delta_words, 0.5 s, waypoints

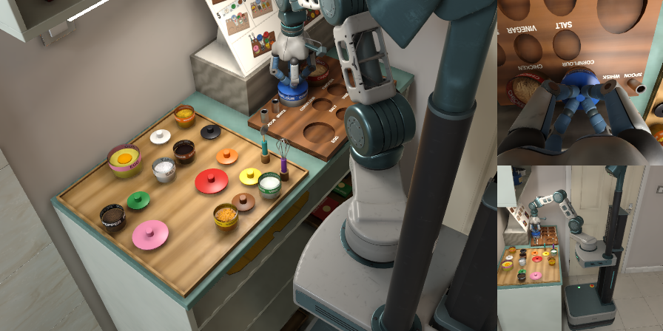R 55 934 1232, -1 100 0, -100 -1 -4, 11, tips 0 -15 156, 15 0 156, 0 16 156, -15 0 156. Base. Camera 1838, -5 72 70, 100 7 0

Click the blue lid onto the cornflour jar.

R up 4 near 2 tipaway 0 open 12t500492500i508500500m500508500r492500500 B500500500
